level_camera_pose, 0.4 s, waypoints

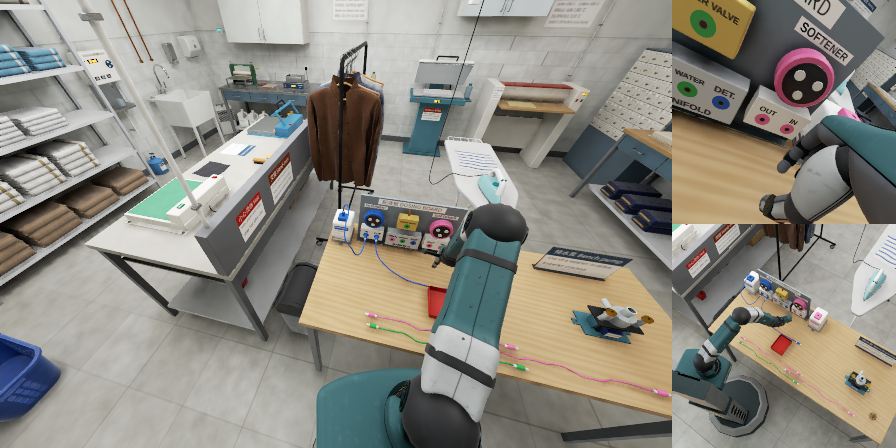R 442 805 601, -7 99 11, 61 -4 79, 17, tips 15 24 124, 15 70 126, 6 43 74. Base. Camera 1726, 0 69 72, 100 0 0
R610701400493599511561496579017t500500500i500500500m500500500 B500500500

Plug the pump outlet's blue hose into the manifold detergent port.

R627704390522598498533495594017
